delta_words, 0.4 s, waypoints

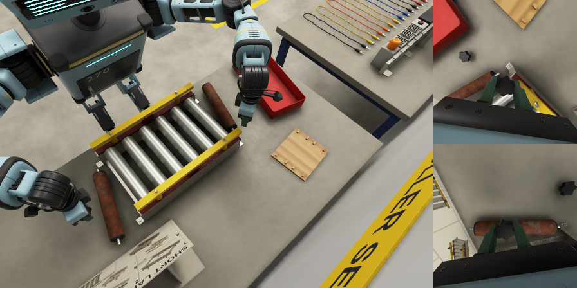R -379 806 203, -1 100 -1, -61 0 79, 33. L 128 759 528, 1 100 0, -30 1 -96, 33. Base. Camera 1716, 3 87 49, 100 -3 0

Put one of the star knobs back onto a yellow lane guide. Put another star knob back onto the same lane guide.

R right 83 up 34 away 24 ccw 48 close 10 L left 49 up 35 near 50 ccw 48 close 10 B500500500
